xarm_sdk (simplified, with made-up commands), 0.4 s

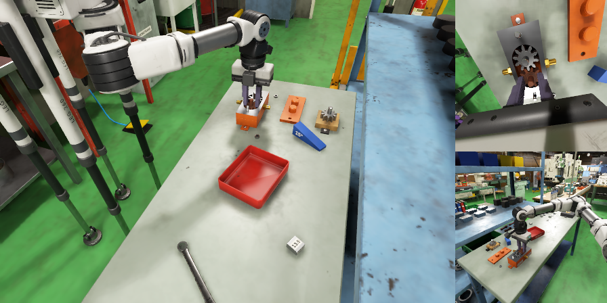R 684 10 58, 0 -1 -100, 100 -9 0, 26. Base. Camera 820 -701 536, -21 69 -69, 96 26 -4
arm.set_servo_cartesian([684.3, 9.8, 57.6, -179.9, 0.4, 84.9])
arm.set_gripper_position(203)
base.move(0.0, 0.0, 0.0)

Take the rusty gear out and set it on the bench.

arm.set_servo_cartesian([684.3, 9.7, 58.5, -179.9, 0.4, 84.9])
arm.set_gripper_position(2)
base.move(0.1, 0.0, 0.0)
